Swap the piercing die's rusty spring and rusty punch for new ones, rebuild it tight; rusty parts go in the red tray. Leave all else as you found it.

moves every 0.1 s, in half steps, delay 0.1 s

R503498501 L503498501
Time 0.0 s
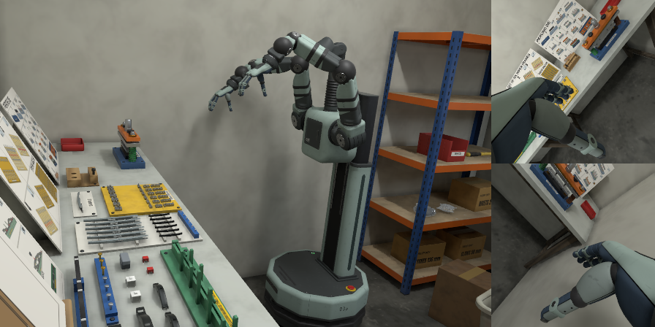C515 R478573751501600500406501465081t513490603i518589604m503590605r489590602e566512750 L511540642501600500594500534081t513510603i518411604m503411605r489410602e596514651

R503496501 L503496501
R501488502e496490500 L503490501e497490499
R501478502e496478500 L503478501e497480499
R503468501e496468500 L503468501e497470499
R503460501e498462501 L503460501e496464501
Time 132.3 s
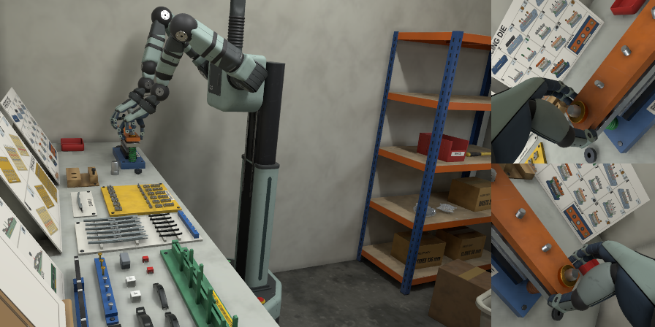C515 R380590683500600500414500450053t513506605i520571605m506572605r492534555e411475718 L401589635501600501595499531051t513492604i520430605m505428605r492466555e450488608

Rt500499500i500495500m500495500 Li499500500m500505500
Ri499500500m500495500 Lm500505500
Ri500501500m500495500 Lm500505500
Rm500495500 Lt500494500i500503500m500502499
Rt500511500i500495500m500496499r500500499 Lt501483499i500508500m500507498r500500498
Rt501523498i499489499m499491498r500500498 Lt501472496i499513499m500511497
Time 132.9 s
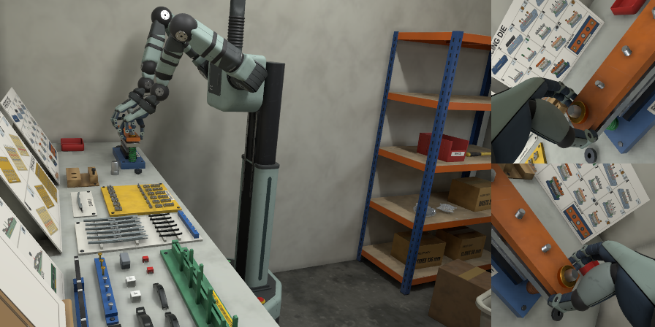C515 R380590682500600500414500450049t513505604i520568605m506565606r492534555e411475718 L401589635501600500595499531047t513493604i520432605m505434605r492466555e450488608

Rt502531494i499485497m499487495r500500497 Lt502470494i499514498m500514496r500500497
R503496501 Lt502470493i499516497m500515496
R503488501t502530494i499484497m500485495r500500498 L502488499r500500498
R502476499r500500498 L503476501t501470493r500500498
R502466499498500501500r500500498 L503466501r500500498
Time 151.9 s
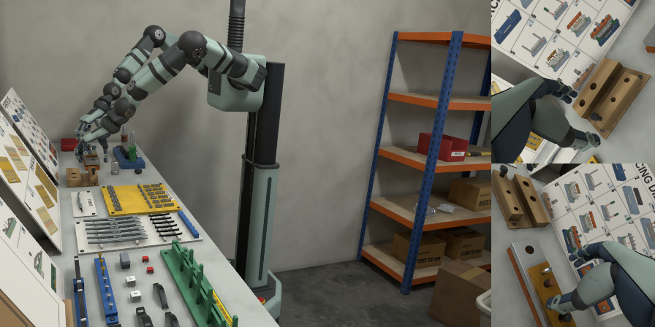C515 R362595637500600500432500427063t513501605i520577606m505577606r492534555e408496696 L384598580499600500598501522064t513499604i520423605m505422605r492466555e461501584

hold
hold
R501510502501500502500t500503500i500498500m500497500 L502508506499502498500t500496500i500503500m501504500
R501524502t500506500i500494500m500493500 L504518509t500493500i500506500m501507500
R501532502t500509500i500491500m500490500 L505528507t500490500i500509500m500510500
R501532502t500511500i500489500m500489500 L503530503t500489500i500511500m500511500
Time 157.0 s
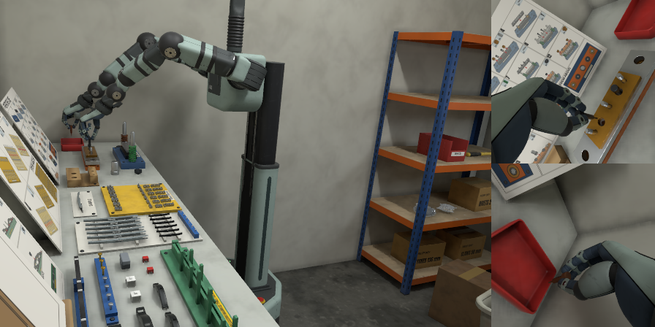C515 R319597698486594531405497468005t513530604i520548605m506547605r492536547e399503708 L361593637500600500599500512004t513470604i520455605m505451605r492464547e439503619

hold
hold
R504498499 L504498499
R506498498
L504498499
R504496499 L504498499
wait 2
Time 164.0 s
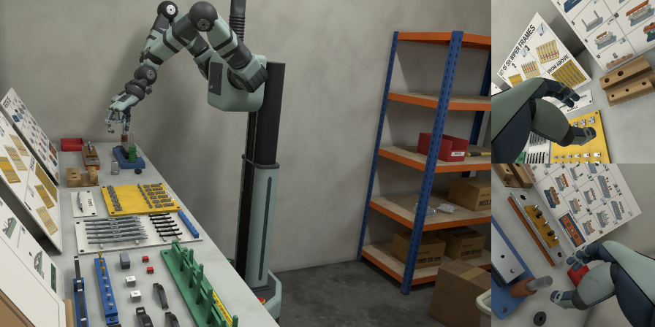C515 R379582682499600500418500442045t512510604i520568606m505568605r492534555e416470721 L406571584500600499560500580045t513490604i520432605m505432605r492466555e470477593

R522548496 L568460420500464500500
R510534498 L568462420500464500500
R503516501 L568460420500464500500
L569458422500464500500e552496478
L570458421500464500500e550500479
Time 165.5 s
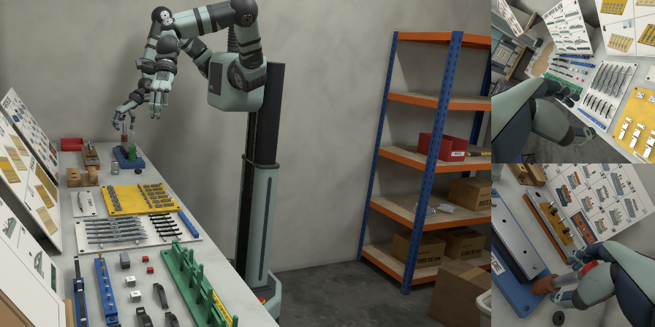C515 R381590681500600500419500442045t512510604i520568606m505568605r492534555e411475717 L443549539500600500495500600045t513490604i520432605m505432605r492466555e498473584

hold
R501500504
R500500504 L500498504
hold
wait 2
R501510504
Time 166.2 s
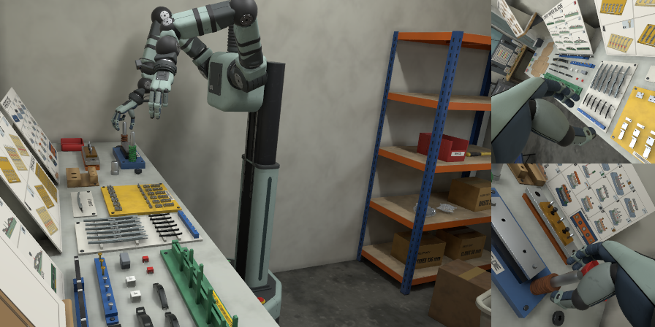C515 R381590682500600500419500442045t512510604i520568606m505568605r492534555e411475717 L442549540500600500495500600045t513490604i520432605m505432605r492466555e497473584

R502522506
R501530504
R501532502
R501528502
R503520503
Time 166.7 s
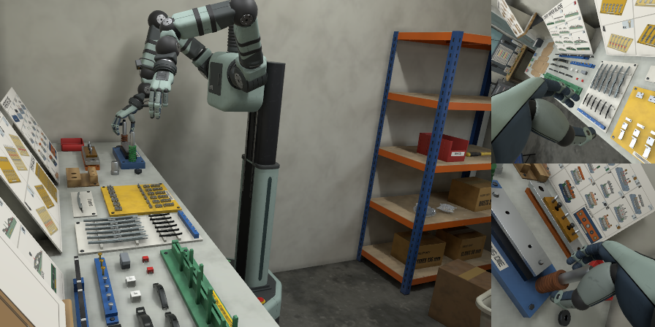C515 R381596682500600500419500442045t512510604i520568606m505568605r492534555e408480716 L442549540500600500495500600045t513490604i520432605m505432605r492466555e497473584

R503510503
hold
R501498502
hold
hold
hold
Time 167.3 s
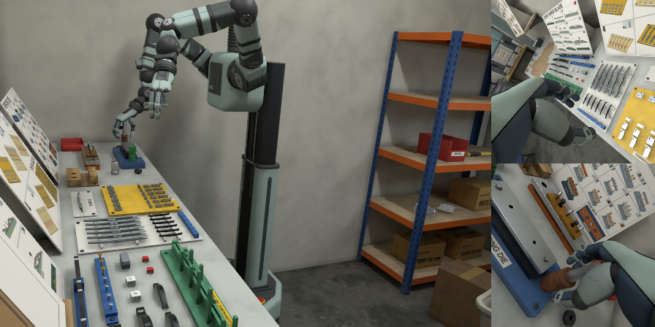C515 R381599682500600500419500442045t512510604i520568606m505568605r492534555e406483715 L442549540500600500495500600045t513490604i520432605m505432605r492466555e497473584

Rt500505500i500496500m500496500
Rt500506500i500495500m500495500 L501498504
Rt500506500i500495500m500495500
Rt500504500i500494500m500495500
Rt500504500i500494500m500495500
Ri500494500m500495500
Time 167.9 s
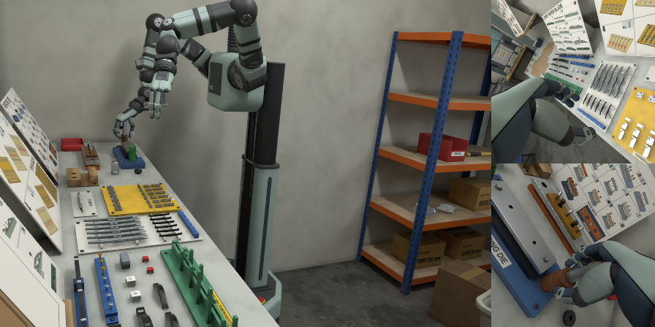C515 R381599682500600500419500442032t513517604i520561606m505561605r492534555e406483715 L442549540500600500495500600045t513490604i520432605m505432605r492466555e497473584

Rt500504500i500494500m500495500
Rt500504500i500494500m500495500
Rt500501500i500498500m500495500
Rt500503499i499497499m500499499
Rt501508498i499496498m500498498r500500498
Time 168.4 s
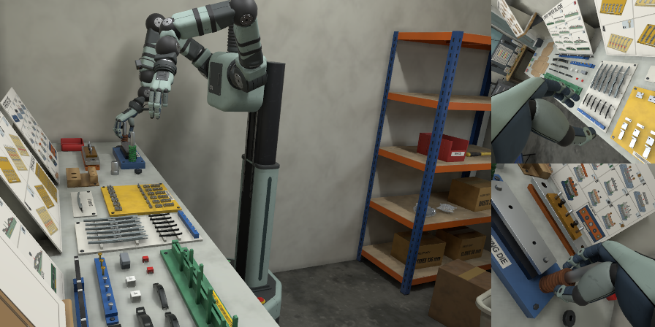C515 R381599682500600500419500442024t513519605i521555606m505556606r492534555e406483715 L442549540500600500495500600045t513490604i520432605m505432605r492466555e497473584

Rt501510498i499495498m500497498
R501488504m500496499r500500497
R501470504i499495499
R501454502r500500498
R503446501r500500498
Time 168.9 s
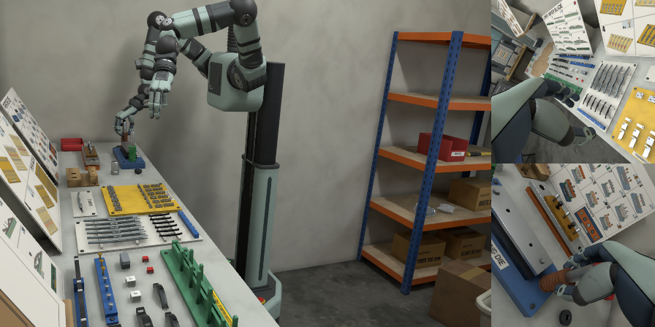C515 R381595682500600500419500442023t513520604i520555605m505556605r492534552e408480716 L442549540500600500495500600045t513490604i520432605m505432605r492466555e497473584

R503444503500502500500
R501444504r500500498
R501444502
R501446502r500501498
R501446504
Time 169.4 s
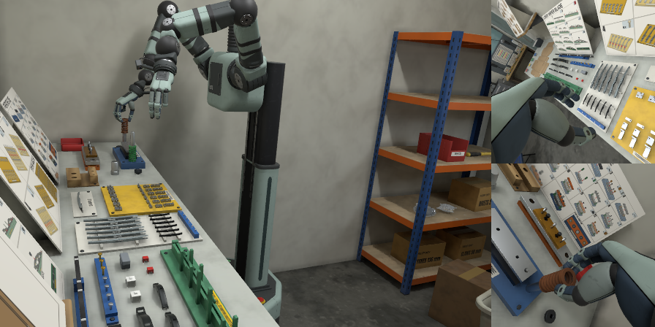C515 R381580682500600500418500442023t513520604i520555605m505556605r492534549e417469720 L442549540500600500495500600045t513490604i520432605m505432605r492466555e497473584

R501446504
R490450502r500501499
R471456503500502500500
R444480504500508500500
R418514504500514500500
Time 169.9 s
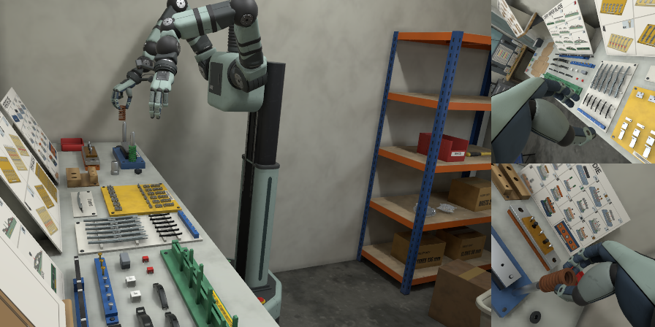C515 R377568682500600500418500443023t513520604i520555605m505556605r492536548e426461725 L442549540500600500495500600045t513490604i520432605m505432605r492466555e497473584

R403538503500516500500
R401546504498516501500
R403548505498516501500
R408548505498516501500
R409548507501516502500
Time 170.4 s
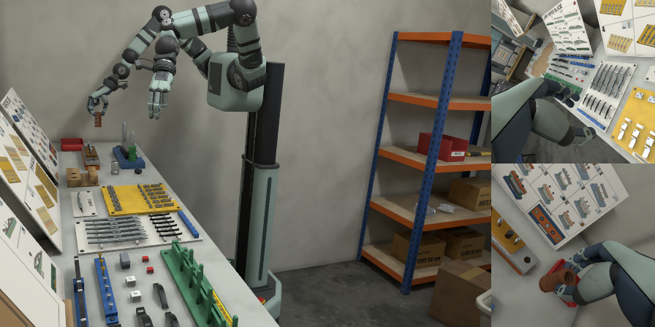C515 R351579683501600500410501456023t513520604i520555605m505556605r492536548e412474721 L442549540500600500495500600045t513490604i520432605m505432605r492466555e497473584

R408550505501516502500
R415548503498514501500
R431544503498512501500
R452538503501508502500
R477528502
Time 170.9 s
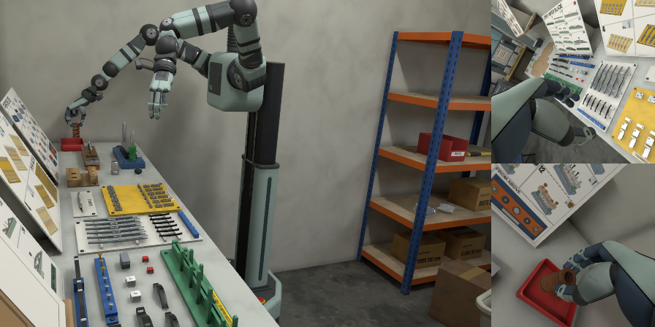C515 R328593684501600500405501468023t513520604i520555605m505556605r492536548e400494717 L442549540500600500495500600045t513490604i520432605m505432605r492466555e497473584

R494516500
R501506502
R501500502498500501500
hold
hold
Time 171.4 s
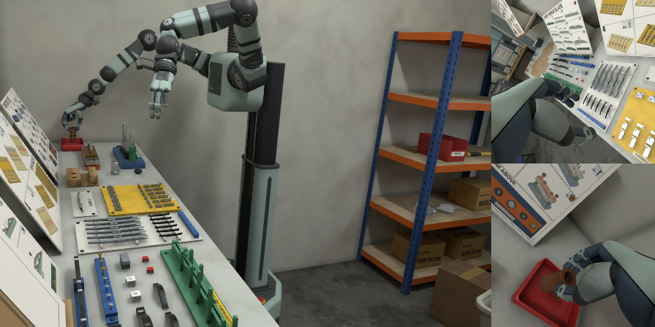C515 R326596684500600500405500469023t513520604i520555605m505556605r492536548e398500716 L442549540500600500495500600045t513490604i520432605m505432605r492466555e498473584

R497512499
R495524498t499508498r500501499
R497528499
R498522501
R501514502
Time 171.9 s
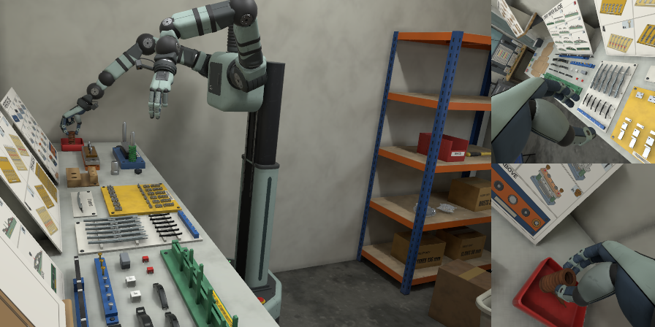C515 R325602683500600500405500469023t511520604i520555605m505556605r492537547e396505715 L442549540500600500495500600045t513490604i520432605m505432605r492466555e497473584

hold
hold
Rt502509498
hold
R503502501
R503506501
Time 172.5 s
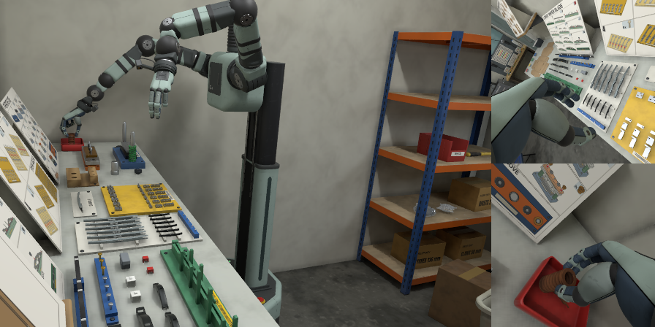C515 R325603683500600500405500469023t512520604i520555605m505556605r492537547e396506714 L442549540500600500495500600045t513490604i520432605m505432605r492466555e498473584

R503510501
R501510502
R501508504
R503498501
R503496503
